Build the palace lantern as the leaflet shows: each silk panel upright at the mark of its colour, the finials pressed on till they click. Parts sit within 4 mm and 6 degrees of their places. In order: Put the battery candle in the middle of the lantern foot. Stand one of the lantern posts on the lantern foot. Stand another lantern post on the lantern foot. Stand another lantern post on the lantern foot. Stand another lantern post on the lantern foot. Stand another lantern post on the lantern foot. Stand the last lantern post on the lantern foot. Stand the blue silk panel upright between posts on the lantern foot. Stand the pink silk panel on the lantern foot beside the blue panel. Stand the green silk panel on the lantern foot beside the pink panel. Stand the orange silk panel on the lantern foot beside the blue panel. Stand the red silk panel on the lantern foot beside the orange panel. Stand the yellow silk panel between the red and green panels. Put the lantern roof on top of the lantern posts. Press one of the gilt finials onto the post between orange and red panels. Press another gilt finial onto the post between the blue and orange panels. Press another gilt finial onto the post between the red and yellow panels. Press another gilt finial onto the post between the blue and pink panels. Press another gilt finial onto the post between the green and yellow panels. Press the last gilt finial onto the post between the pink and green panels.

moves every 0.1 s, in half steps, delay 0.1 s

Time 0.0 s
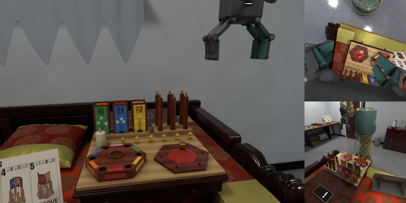C515 R549509367500600500401500485112e605373296

hold
B502500505
B509500517
B517500532
R494504506 B523501546
B529502558
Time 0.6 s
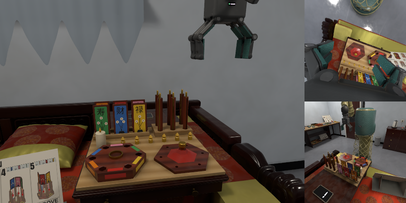C515 R534509371500600500403500476112e595373305

R496500498 B533502564
R496500498 B535502566
B534502565
B532502561
B526501550
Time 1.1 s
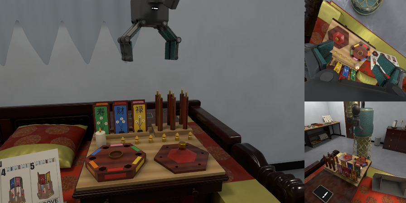C515 R490510375500600500412500453112e566373326

B520501538
R506496498 B512501523
hold
R506498500
hold
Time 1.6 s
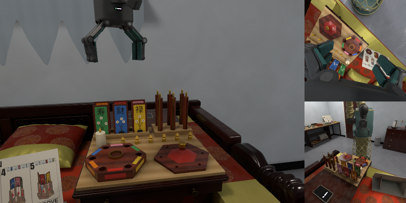C515 R477509374500600500416500446112e556373331

hold
hold
hold
hold
R492516516500500500460
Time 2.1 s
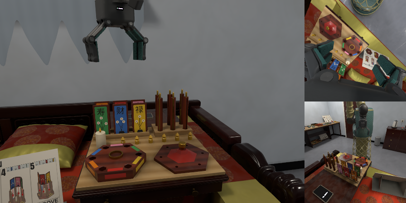C515 R477509374500600500416500446112e556373331

R479536533500500500460
R468556553500500500460
R462566565500500500460
R460572567500500500478
R460572569
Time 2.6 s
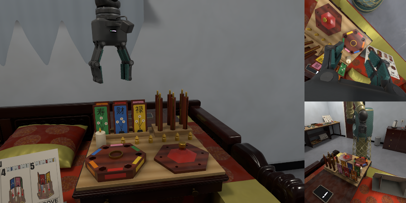C515 R468524388501600500416500446057e544385344

R458572569
R458572569
R460572571
R460572569
R458574569e464582555
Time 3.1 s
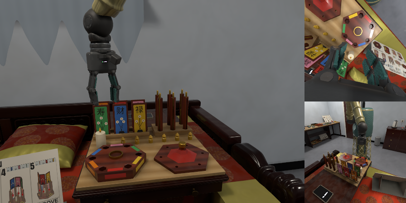C515 R457544407501600499416500446057e530406360

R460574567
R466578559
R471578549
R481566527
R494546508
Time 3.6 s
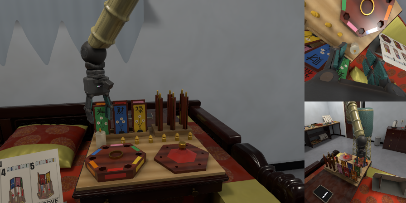C515 R448565421501600499416500446057e521428371

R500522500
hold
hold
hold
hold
